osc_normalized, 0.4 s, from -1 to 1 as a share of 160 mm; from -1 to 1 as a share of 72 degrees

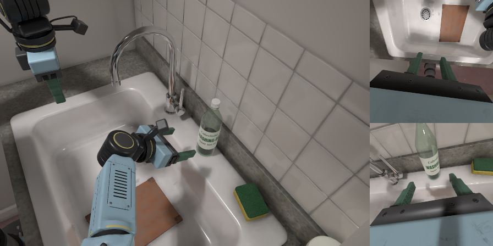R 616 -144 128, 86 8 -51, 10 -100 1, 86. L 379 24 291, 0 0 -100, -13 -99 0, 45. Camera 365 -490 709, 39 52 -76, 84 -53 7

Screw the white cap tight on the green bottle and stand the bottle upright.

done
